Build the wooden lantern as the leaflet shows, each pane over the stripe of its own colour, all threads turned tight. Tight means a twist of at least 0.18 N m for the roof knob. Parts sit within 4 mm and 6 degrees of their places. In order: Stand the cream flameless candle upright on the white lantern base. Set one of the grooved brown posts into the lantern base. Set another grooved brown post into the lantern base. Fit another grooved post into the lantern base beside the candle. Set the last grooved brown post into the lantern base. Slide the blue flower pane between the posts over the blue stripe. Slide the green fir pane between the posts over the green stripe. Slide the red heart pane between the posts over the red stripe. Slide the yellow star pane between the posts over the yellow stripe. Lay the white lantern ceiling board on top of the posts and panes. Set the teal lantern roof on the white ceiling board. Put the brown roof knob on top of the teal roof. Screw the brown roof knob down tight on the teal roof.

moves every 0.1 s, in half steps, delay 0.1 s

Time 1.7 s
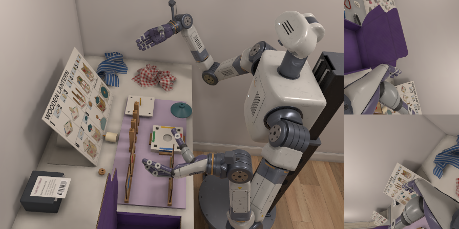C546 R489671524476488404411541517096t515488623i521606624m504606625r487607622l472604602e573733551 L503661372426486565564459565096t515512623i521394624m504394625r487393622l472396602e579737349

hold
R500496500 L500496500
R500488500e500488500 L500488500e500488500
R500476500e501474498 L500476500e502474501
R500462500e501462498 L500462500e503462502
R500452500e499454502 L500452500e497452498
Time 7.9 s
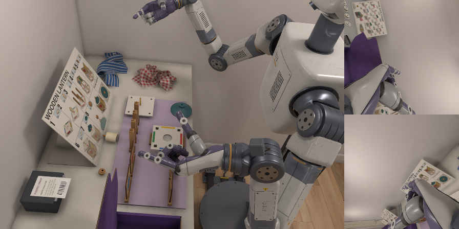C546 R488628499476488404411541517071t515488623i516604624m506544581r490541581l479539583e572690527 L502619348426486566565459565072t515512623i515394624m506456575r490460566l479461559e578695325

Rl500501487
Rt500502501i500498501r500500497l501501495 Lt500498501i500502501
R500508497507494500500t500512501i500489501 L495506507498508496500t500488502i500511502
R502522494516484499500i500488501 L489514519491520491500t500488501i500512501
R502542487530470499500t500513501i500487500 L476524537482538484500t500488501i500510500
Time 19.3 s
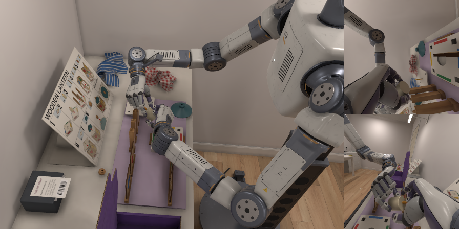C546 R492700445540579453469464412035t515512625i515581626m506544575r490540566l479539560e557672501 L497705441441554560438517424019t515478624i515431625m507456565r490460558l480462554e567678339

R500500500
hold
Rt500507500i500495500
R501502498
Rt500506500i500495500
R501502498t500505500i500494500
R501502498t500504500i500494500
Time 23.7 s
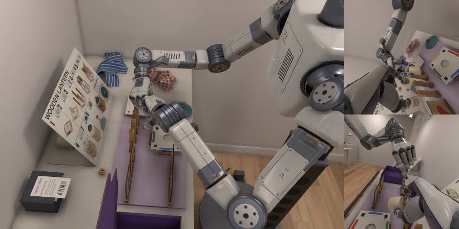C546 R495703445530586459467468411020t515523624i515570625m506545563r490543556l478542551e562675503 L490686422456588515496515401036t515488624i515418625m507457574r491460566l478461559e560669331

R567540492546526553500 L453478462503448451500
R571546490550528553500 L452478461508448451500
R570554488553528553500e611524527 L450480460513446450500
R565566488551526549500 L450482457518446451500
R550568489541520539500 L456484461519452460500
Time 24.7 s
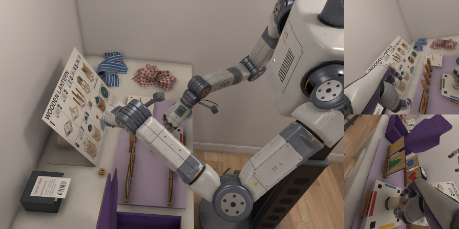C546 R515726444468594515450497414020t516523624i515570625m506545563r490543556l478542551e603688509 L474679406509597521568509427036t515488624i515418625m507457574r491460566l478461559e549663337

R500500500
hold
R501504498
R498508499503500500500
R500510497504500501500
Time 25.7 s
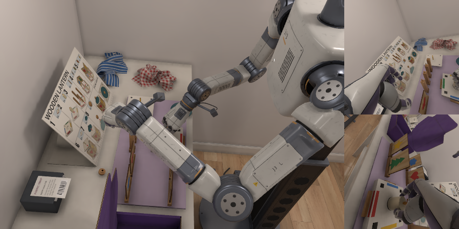C546 R515729444468593517450499413020t516523624i515570625m506545563r490543556l478542551e604689508 L474679406509597521568509427036t515488624i515418625m507457574r491460566l478461559e549664337

R500510500
R500510500
R500508500
hold
hold
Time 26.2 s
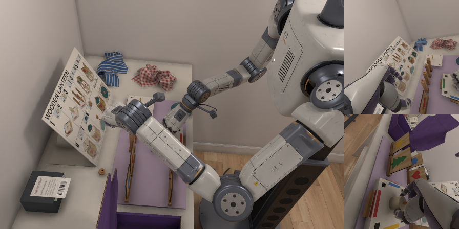C546 R514731444468593517450499413020t515523624i515570625m506545563r490543556l478542551e604689508 L474679406509597521568509427036t515488624i515418625m507457574r491460566l478461559e549664337

Rt501511498i501490498
Rt500502500i500498500
R500500500t500498500i500502500
Rt500496500i500504500
Rt500492500i500508500m500499502r500499501l500499501
Rt500491500i500510500m500499505r500499502
R500500500t500494500i500507500m500498507r500498506l501498505
Rm500499507r500499504l501499503
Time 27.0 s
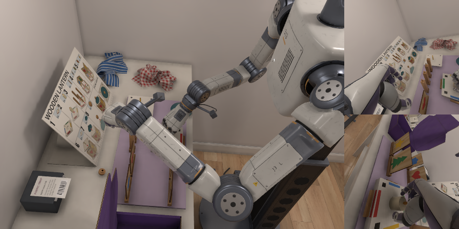C546 R514731444468593517450499413034t515513624i515580626m506544567r490542557l478541552e604689508 L474679407509597521568509427036t515488624i515418625m507457574r491460566l478461559e549664337

Rm500500506l501499506
Rr500498503
Rr500498504l500499504
Rl500500502
Rr500500502
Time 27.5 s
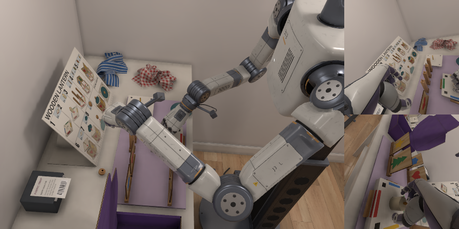C546 R514731444468593517450499413036t515512624i515582626m506543574r490539564l478539559e604689508 L474679407509597521568509427036t515488624i515418625m507457574r491460566l478461559e549664337

Rr500501501
R500492500r500501501
R500476500r500501501
R500460500
R500446500
R496432499500504500500
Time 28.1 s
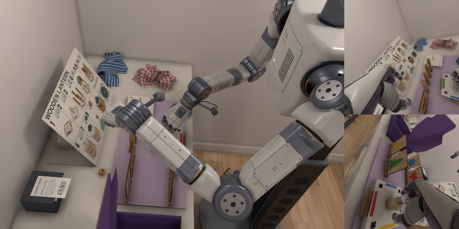C546 R515726444468593517450499413036t515512624i515582626m506543574r490540566l479539560e603689508 L474679407509597521568509427036t515488624i515418625m507457574r491460566l478461559e549664337

R484416498500512500500
R463408496500528500500
R437418495499552502500e436506435
R415436491499570502500e407496434
R402458489500578503500e385478447 L498500499
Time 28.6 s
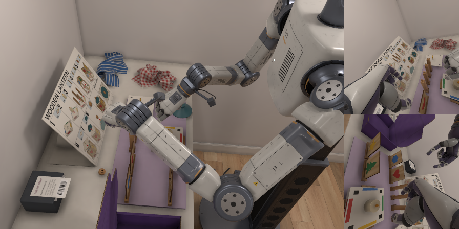C546 R506706443473593524429498430036t515512624i515582626m506543574r490540566l479539560e595689501 L474679407509597521568509427036t515488624i515418625m507457574r491460566l478461559e549664337

R398478491500582503500e375462455
R399492494501582506500e386456443
R407504495501576506500e414462424
R429522493502558504500e445472426
R455538495502538501500e461478458
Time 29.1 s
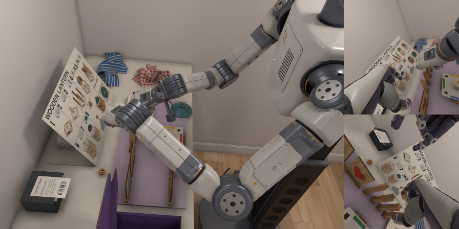C546 R482702442492593537401495491036t515512624i515582626m506543574r490540566l479539560e567681485 L474679407509597520568509427036t515488624i515418625m507457574r491460566l478461559e549663337

R478546499502518501500e479488492
R493546503e495498507
R500544503
R502534501
R501518498
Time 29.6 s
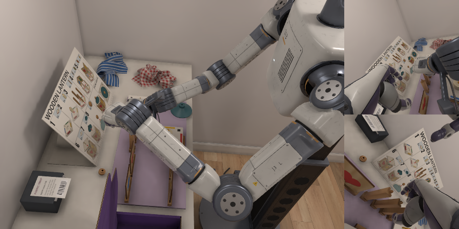C546 R478713442496592538400495503036t515512624i515582626m506543574r490540566l479539560e563679481 L474679407509597520568509427036t515488624i515418625m507457574r491460566l478461559e549664337

hold
hold
hold
R500502500t500504500i500497500
Rt500505500i500495500
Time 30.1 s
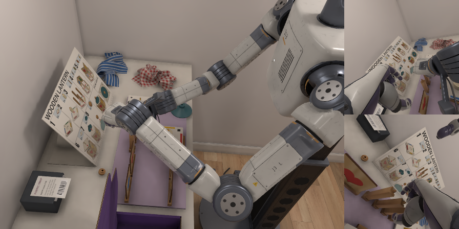C546 R478714442496592538400495502035t515512624i515582626m506543574r490540566l479539560e563679481 L474679407509597521568509427036t515488624i515418625m507457574r491460566l478461559e549664337

R500502500497500500500t500505500
R500502500t500504500i500495500
Rt500504500i500494500
Rt500504500i500494500
Rt500504500i500494500
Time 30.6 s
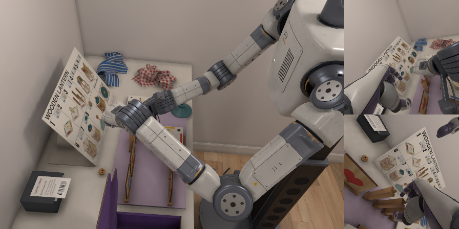C546 R478715442496593537400495502024t515519624i515573626m506543574r490540566l479539560e564679481 L474679407509597521568509427036t515488624i515418625m507457574r491460566l478461559e549664337

Rt500504500i500494500
Rt500504500i500494500m500500501
Rt500504500i500494500
Rt500504500i500493500
Rt499505500i500493500
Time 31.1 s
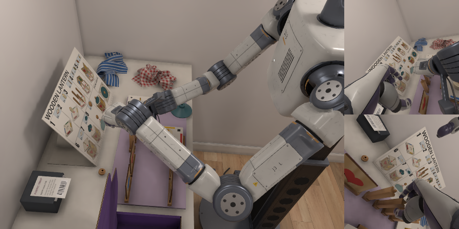C546 R478715442496593537400495502014t515525624i515564626m506543574r490540566l479539560e564679481 L474679406509597521568509427036t515488624i515418625m507457574r491460566l478461559e549664337

R500502500t500505500i501493500
Rt500505500i501493500
Rt500501500i500497499
R500500500t501513496i502486494m500500498r500500499l500500499
Rt503525491i505475488m500500497r500500497l501500497
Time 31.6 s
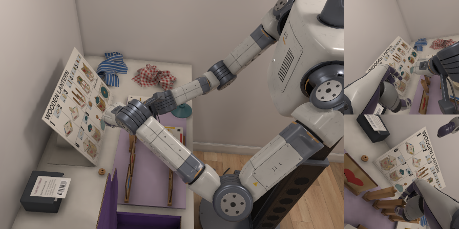C546 R478715442496593537400495502007t515528625i516558626m506543574r490540566l479539560e564680481 L474679406509597521568509427036t515488624i515418625m507457574r491460566l478461559e549664337

Rt504533486i506470484m500500497
Rm500500497r500500497l501500497
Rm500500497r500500497
Rt503530487i506470484m500500497r500500497l500500498
Rl501499498
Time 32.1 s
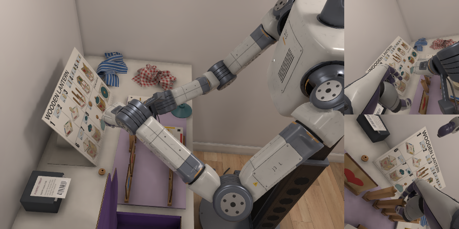C546 R478715442496593537400495502004t515531624i516557625m506544570r490540561l479539556e564680481 L474679407509597521568509427036t515488624i515418625m507457574r491460566l478461559e549664337

hold
hold
hold
Rt504530487
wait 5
R500480500
R503458500
R511436498
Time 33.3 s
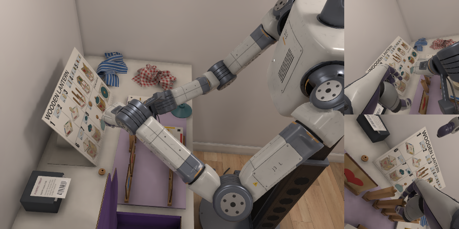C546 R478714442496593537400495502004t515531624i516557625m506544568r491540560l480538554e564679481 L474679407509597521568509427036t515488624i515418625m507457574r491460566l478461559e549664337

R529428494
R562432485501502498500
R595444477e527516500
R619464472
R626478472
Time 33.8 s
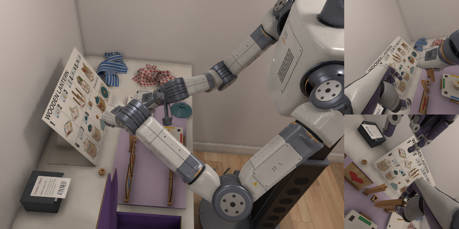C546 R489698439496593537400495503004t515531624i516557625m506544568r491540560l480538554e566681481 L474679407509597521568509427036t515488624i515418625m507457574r491460566l478461559e549664337

R629496471
R623512472
R602536477e558524505
R573556483
R540558492
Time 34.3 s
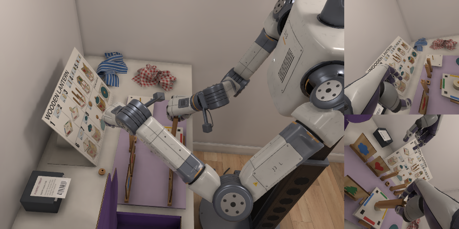C546 R520698432496593537400494503004t515531624i516557625m506544568r491540560l480538554e580688481 L474679406509597521568509427036t515488624i515418625m507457574r491460566l478461559e549664337

R515546496
R503526500
hold
hold
R500500500
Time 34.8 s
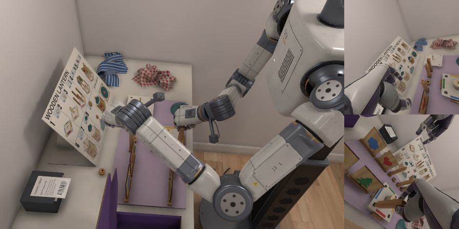C546 R525707431497593538400495503004t515531624i516557625m506544568r491540560l480538554e586690483 L474679407509597521568509427036t515488624i515418625m507457574r491460566l478461559e549664337

hold
R498502499
R497506500500502500500
R497510500500504500500
R500512500
R500512500
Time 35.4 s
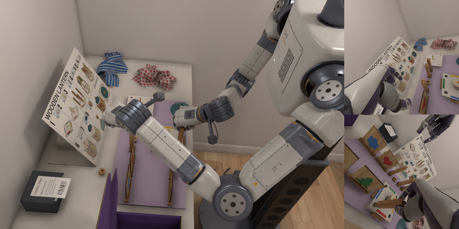C546 R524709432497593538400495505004t515531624i516557625m506544568r491540560l480538554e586690483 L474679406509597521568509427036t515488624i515418625m507457574r491460566l478461559e549664337

R500510500
R500510500
R500512500
R500512500
R500512500
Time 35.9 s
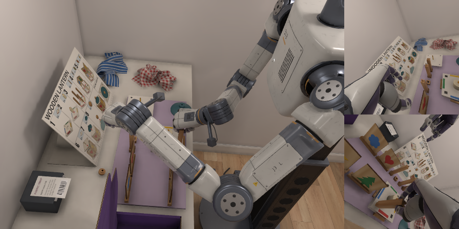C546 R524712431497593538400495505004t515531624i516557625m506544568r491540560l480538554e587690483 L474679407509597521568509427036t515488624i515418625m507457574r491460566l478461559e549664337

R500510500
R500510500
R500510500
hold
hold
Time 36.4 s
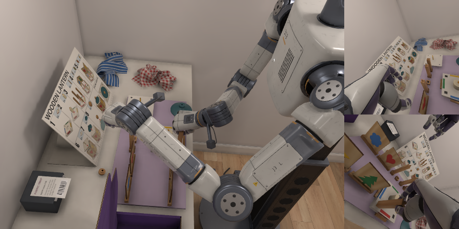C546 R524714431497593538400495505004t515531624i516557625m506544568r491540560l480538554e588690483 L474679407509597521568509427036t515488624i515418625m507457574r491460566l478461559e549664337

R500500500
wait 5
Rt503520493i504479491l500499500
Rt501505499i501495499l500499500
Rt500499500i500502500l500501500
Rt500497500i500503500l500501500
Rt500494499i499508499m500500501r500500501
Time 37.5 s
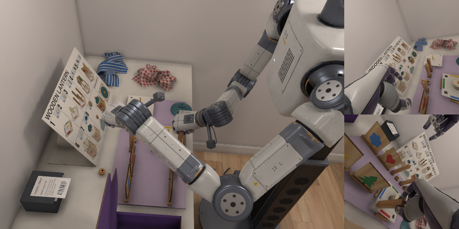C546 R524714431497593538400495505007t515529624i516558626m506544568r490540560l479538554e588690483 L474679406509597521568509427036t515488624i515418625m507457574r491460566l478461559e549664337

Rt500490500i499513499m500500502r500500502l500500503
Rt500495501i499511500m500499503r500501503
Rt500499500i500505500m500499503r500501503l500500503
Rt500502500m500500502r499500503l500500503
Ri500499500m500500502l500500502
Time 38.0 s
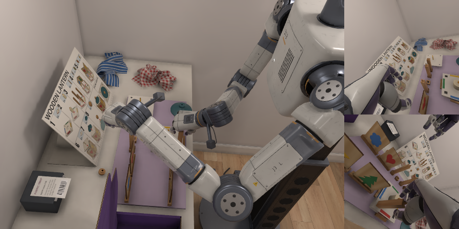C546 R524714431497593538400495505021t515521624i515571625m506543571r491541563l479539557e588690483 L474679407509597521568509427036t515488624i515418625m507457574r491460566l478461559e549664337

Rr500500502
R500498500m500501502
R500494500r500500501
R500478500
R500462500
R500446500
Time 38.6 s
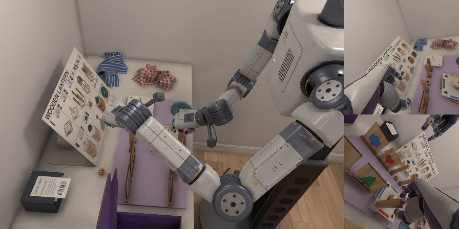C546 R524711431497593538400495505019t515523624i515571625m506544574r490540566l478539559e588690483 L474679407509597521568509427036t515488624i515418625m507457574r491460566l478461559e549664337

R489442505
R462448519
R431460534
R405476547e445480522
R393490554502498501500
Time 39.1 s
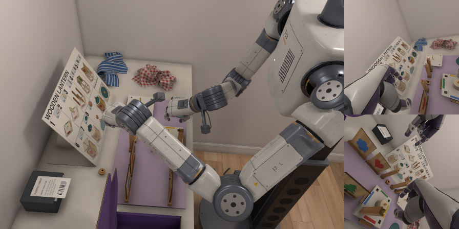C546 R515699436497593538400495505019t515523624i515571625m506544574r490540566l478539559e581688482 L474679406509597521568509427036t515488624i515418625m507457574r491460566l478461559e549664337

R388500557
R392508555500498500500
R393514554
R399522548499498502500
R423534539
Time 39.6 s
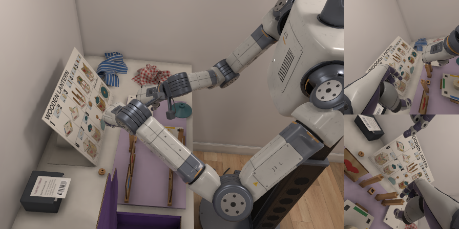C546 R487700450498592538400496504019t515523624i515571625m506544574r490540566l478539559e568682487 L474679406509597521568509427036t515488624i515418625m507457574r491460566l478461559e549664337

R449544527
R476548513e500498510
R493546503e507502507
R501542498
R503536500
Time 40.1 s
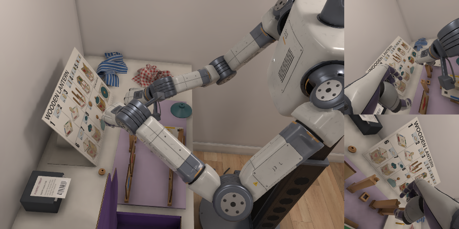C546 R478711454497592538400495503019t515523624i515571625m506544574r490540566l478539559e565680490 L474679407509597521568509427036t515488624i515418625m507457574r491460566l478461559e549663337

R500520500
R500508500
hold
hold
Rt500502500i500498500
Rt500504500i500496500
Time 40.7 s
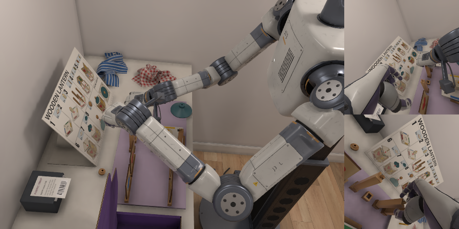C546 R478714454496593538400495503019t515523624i515570625m506544574r490540566l478539559e567681490 L474679407509597521568509427036t515488624i515418625m507457574r491460566l478461559e549663337

Rt500504500i500496500
Rt500504500i500495500
Rt500503500i500495500
Rt500503500i500495500
Rt500503500i500495500
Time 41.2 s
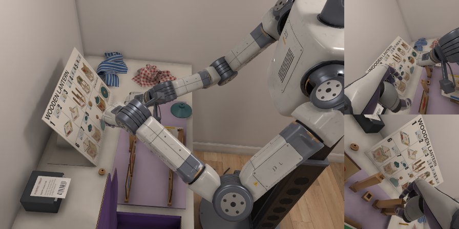C546 R478714454496593538400495503010t515528624i515564625m506544574r490540566l478539559e567681490 L474679407509597521568509427036t515488624i515418625m507457574r491460566l478461559e549663337

R499502502t500504500i500495500
Ri501495500
Rt500505499i501494498
Rt502517494i503482493m500500497r500500498l501501498
Rt503529488i505473486r500500497
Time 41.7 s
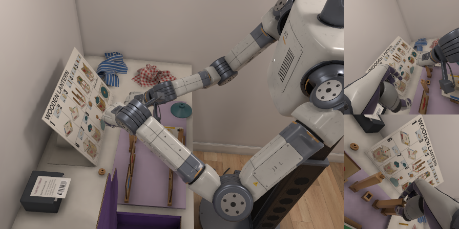C546 R478715454496593538400495503006t515531624i516559626m506544574r490540566l478539559e567681490 L474679407509597521568509427036t515488624i515418625m507457574r491460566l478461559e549663337

Rt504531486i506471485m500500497r500500497l501501497
Rl501499497
hold
hold
Rt503529487
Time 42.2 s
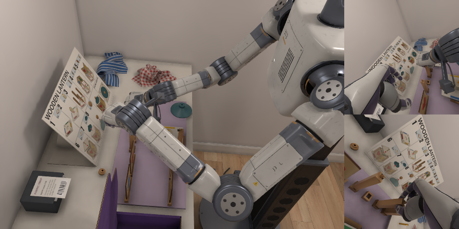C546 R478715454496593538400495503004t515532624i516558625m506544571r490540562l479539555e567681490 L474679407509597521568509427036t515488624i515418625m507457574r491460566l478461559e549663337

hold
hold
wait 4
R501478498
R503458500500498500500
R507440500500494500500
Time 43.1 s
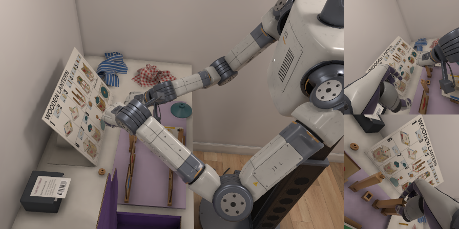C546 R478714454496593538400495503004t515532624i516558625m506544571r490540562l479538555e566681490 L474679407509597521568509427036t515488624i515418625m507457574r491460566l478461559e549663337

R519438501500484500500
R548446502500458500500
R576464503501432498500e548506601
R596480507501416498500e561496627
R601488506500410500500e564480637
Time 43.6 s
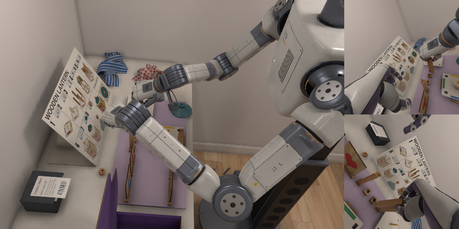C546 R486700454486592536403495476004t515532624i516558625m506544571r490540562l479538555e570681501 L474679406509597521568509427036t515488624i515418625m507457574r491460566l478461559e549664337

R601496506498410499500
R600500505498410499500
R601506506500408497500
R599510506500410497500
R589520507498418499500
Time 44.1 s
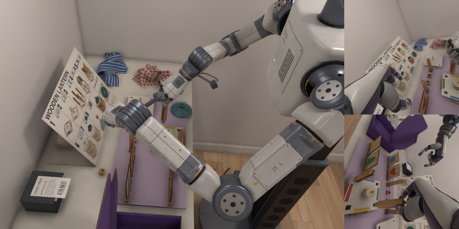C546 R511699455465592516449496414004t515532624i516558625m506544571r490540562l479538555e585670535 L474679406509597521568509427036t515488624i515418625m507457574r491460566l478461559e549664337

R574530506498430499500
R545538505497456498500
R518540503
R503528500498496499500
hold
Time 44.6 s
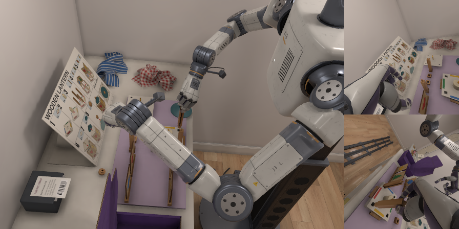C546 R527706456462592497496495400004t515532624i516558625m506544571r490540562l479538555e589657549 L474679407509597521568509427036t515488624i515418625m507457574r491460566l478461559e549664337

hold
hold
R500502500
R500508500500504497500
R500512500
R500512500
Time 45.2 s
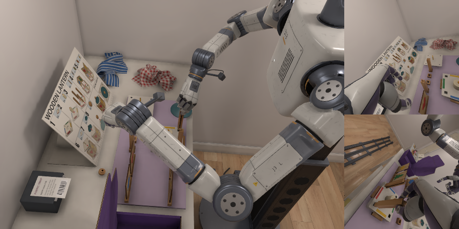C546 R527708456463593497494495400004t515532624i516558625m506544571r490540562l479538555e589658548 L474679407509597521568509427036t515488624i515418625m507457574r491460566l478461559e549664337

R500512500
R500512500
R500510500
R500510500
R500510500
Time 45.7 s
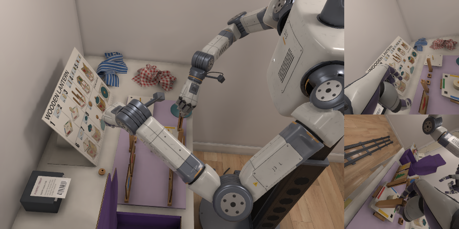C546 R527711456463593497494495400004t515532624i516558625m506544571r490540562l479538555e590659547 L474679406509597521568509427036t515488624i515418625m507457574r491460566l478461559e549664337

R500512500
R500512500
R500512500
R500508500
hold
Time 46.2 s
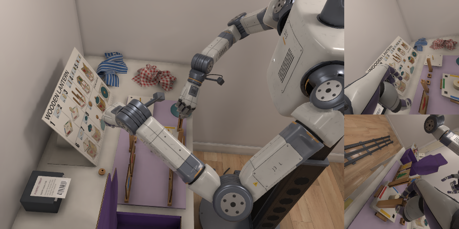C546 R526714456463593497494495400004t515532624i516558625m506544571r490540562l479538555e590660547 L474679407509597521568509427036t515488624i515418625m507457574r491460566l478461559e549664337

R500500500
hold
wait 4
Rt502517494i503483493 Lt500489500i500511500
R499500502t500502500i500498500 Lt500496500i500504500
Rt500498500i500502500 Li500502500
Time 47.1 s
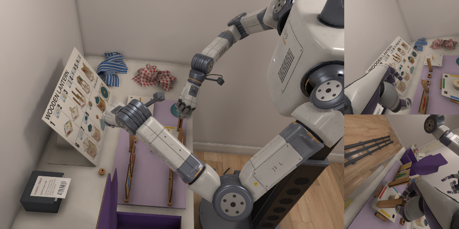C546 R526714455463593497494495400004t515532624i516558625m506544571r490540562l479538555e590660547 L474679406509597521568509427032t515486624i515421626m507457574r491460566l478461559e549664337

Rt500497500i499504500 Lt500497500i500505500
R500500500t501492500i500509500m500500501r500500501l500500501 Li500505500
Rt501491500i500511500m500500502r500500502l500500502 Lt500496500i500505500
Rt501495500i500507500
Rt500499500m500500502r500500502l500500502 Lt500492498i501509498m500500499r499500499l500500499
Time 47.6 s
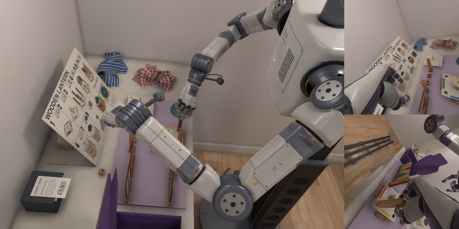C546 R526714456463593497494495400017t515524624i516568625m506544572r490540563l479538556e590660547 L474679407509597521568509427022t515480624i515429626m507457574r491460566l478461559e549664337

Rr500500502 Lt500498500i500503500m499500500r499500500l501500500
Rl500500502 Lt500494499i500506499m500500499r500500499l501500499
Lt499502501i499495501m500500501r500500501l500500501
Rl500501501
R500492500 L501504506498496503500
R500478500 L502512514493486507500t500501500
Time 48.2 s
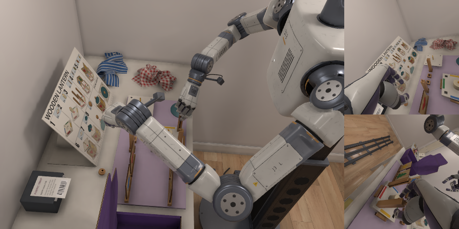C546 R526714456463593497494495400020t515523624i515570625m506544574r490540566l479538559e590660547 L474679407509597521568509427017t515476624i515431625m506457574r490460566l478461560e549664337

R502460501 L508524530485474511500
R502450501 L511538547474458516500
R497448510496508499500 L515548562466446520500
R488460531490524497500 L513554571460440521500
R479482557482540497500 L510560576456436517500
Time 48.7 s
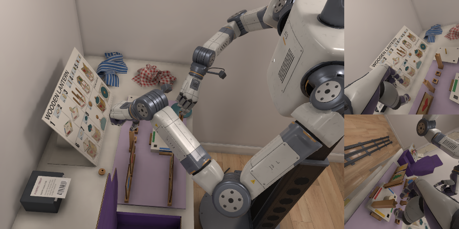C546 R526704456463593497492494400020t515523624i515570625m506544574r490540566l478539559e589657549 L475686414495600504585506447019t515477624i515430626m506457574r490460566l478461560e551669344

R472512573477554498500 L507568576454436513500
R471534582474562499500 L507570569459444510500
R471542578474560501500 L506568546468460507500
R477536567478552504500 L503562524480476503500
R482526546485538504500 L501554506
